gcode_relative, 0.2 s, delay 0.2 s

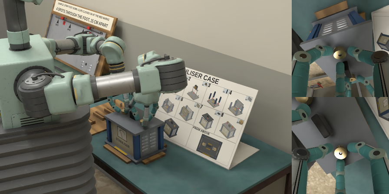R 425 10 147, -6 20 -98, 71 -68 -18, 32, tips 0 -24 146, 21 12 147, -21 12 146. L 389 126 149, 7 -20 -98, 87 49 -4, 33, tips 0 24 146, 21 -12 146, -21 -13 147. Base. Camera -61 -1397 909, 30 86 -41, 94 -35 -3

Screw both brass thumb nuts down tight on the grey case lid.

T1 G91 G1 X0.2 Y-0.2 Z-0.5 A0.6 B-5.0 C23.6 S31.7
T2 G91 G1 X0.0 Y0.0 Z0.0 A-0.9 B4.6 C23.8 S32.7
